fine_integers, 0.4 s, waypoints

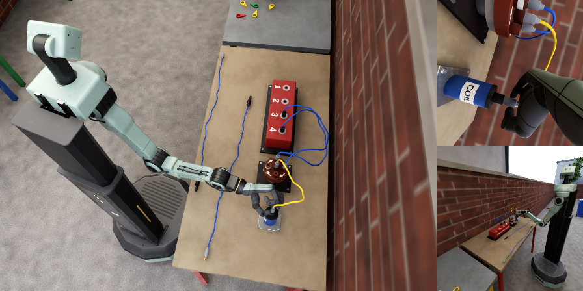R 44 -740 1014, -53 -76 -37, 79 -60 10, 13, tips 21 34 128, 23 79 130, 8 53 79, -14 51 70. Base. Camera -394 -768 2345, 42 24 -88, 41 -91 -6
4384,-73972,101353,20138,9110,-12918,1287,2076,3424,12775,2319,7918,12984,835,5324,7943,-1355,5079,6993,0,0,0

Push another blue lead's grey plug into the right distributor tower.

5283,-72795,101699,20183,9000,-12961,1533,2206,3184,12855,2336,8059,12995,835,5239,8886,-1358,4897,7872,-10,0,-6
